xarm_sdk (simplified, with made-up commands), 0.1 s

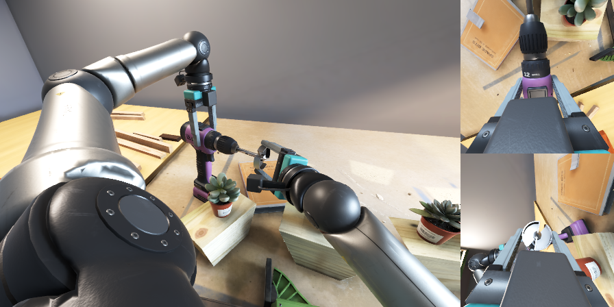R 336 386 218, 27 93 -25, -33 -16 -93, 60. L 265 557 218, 2 -6 -100, -93 -38 1, 59. Camera 57 77 477, 44 73 -52, 86 -52 0
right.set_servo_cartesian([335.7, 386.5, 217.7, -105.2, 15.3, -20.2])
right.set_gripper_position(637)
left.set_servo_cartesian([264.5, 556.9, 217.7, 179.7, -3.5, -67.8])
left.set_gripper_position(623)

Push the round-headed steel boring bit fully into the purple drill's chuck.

right.set_servo_cartesian([330.0, 395.3, 219.1, -104.8, 15.5, -19.7])
right.set_gripper_position(535)
left.set_servo_cartesian([265.8, 557.3, 217.7, 180.4, -3.5, -67.9])
left.set_gripper_position(520)
